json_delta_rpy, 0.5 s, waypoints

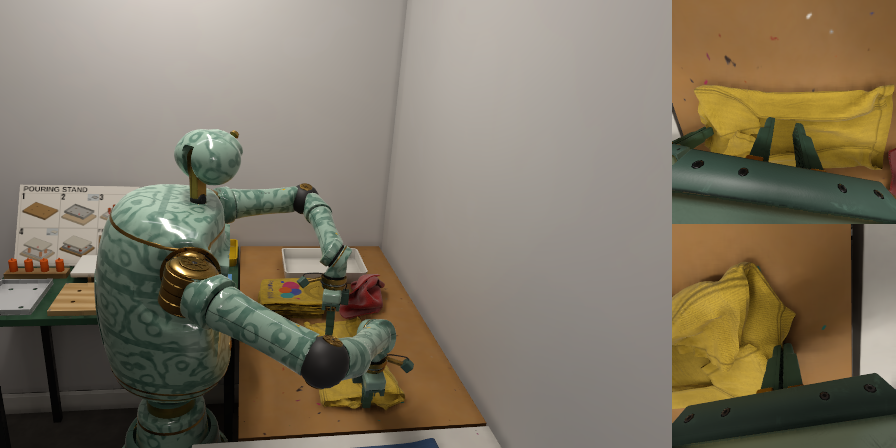R 488 -169 15, 0 14 -99, -1 -99 -14, 2. L 424 32 106, -4 -11 -99, 24 96 -12, 26. Base. Camera 164 -1227 878, 19 92 -34, 98 -18 7

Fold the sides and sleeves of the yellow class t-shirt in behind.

{"right": {"position": {"x": 0.5, "y": -7.7, "z": 16.7}, "rotation": {"roll": 2.4, "pitch": -0.1, "yaw": 0.0}, "grip": 0.03}, "left": {"position": {"x": -0.1, "y": 0.0, "z": 0.1}}}
